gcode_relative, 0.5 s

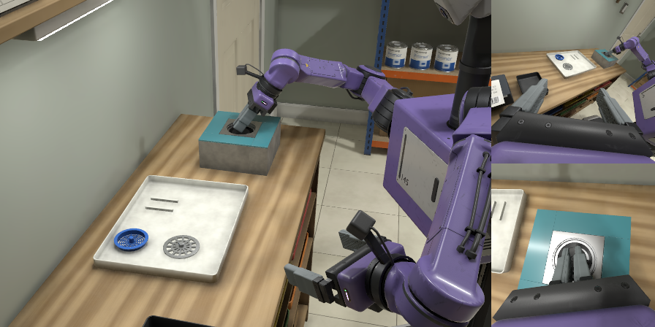R 435 -444 97, 57 -11 -81, -17 -99 1, 10. L 497 349 273, 31 -88 -37, -92 -38 13, 94. Base. Camera 749 937 793, -20 -84 -50, -97 23 0

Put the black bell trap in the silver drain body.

T1 G91 G1 X-0.2 Y0.3 Z-15.6 A0.0 B0.0 C0.0 S0.0
